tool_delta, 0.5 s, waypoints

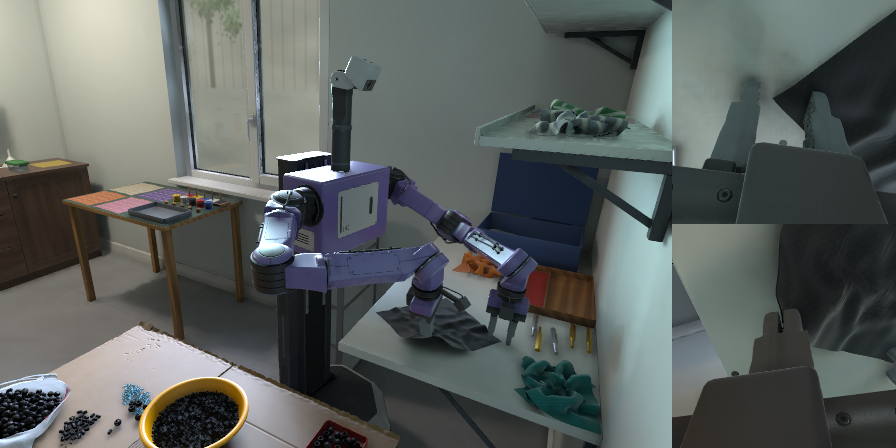R 236 575 867, 13 97 23, 48 -26 84, 2. L 450 636 931, -5 100 2, -91 -5 41, 36. Base. Camera 651, 1 33 94, 100 -2 0

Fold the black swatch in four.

R500500500500500500503 L500508503496500500475 B500500500
